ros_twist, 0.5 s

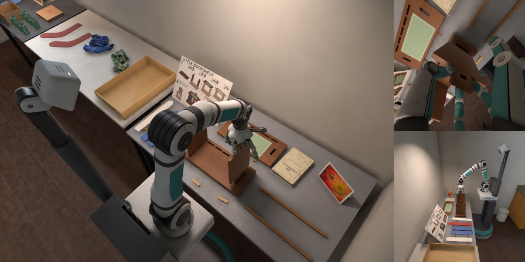R 492 24 324, 0 0 -100, -94 33 0, 37, tips 0 -29 146, 89 -29 145, 18 27 147, -11 14 142, -100 -33 140. Base. Camera -87 -373 1365, 40 46 -79, 67 -74 -9

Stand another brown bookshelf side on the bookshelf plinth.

twist: {linear: {x: 0.000, y: -0.009, z: -0.002}, angular: {x: 0.00, y: 0.00, z: 0.00}}
gripper: {position: 0.022}
thumb: {thumb_x: 0.000, thumb_y: 0.000, thumb_z: 0.000}
index: {index_x: 0.000, index_y: 0.000, index_z: 0.000}
middle: {middle_x: 0.000, middle_y: 0.000, middle_z: 0.000}
ring: {ring_x: 0.000, ring_y: 0.000, ring_z: 0.000}
little: {little_x: 0.000, little_y: 0.000, little_z: 0.000}
cmd_vel: {linear: {x: 0.000, y: 0.000}, angular: {z: 0.000}}
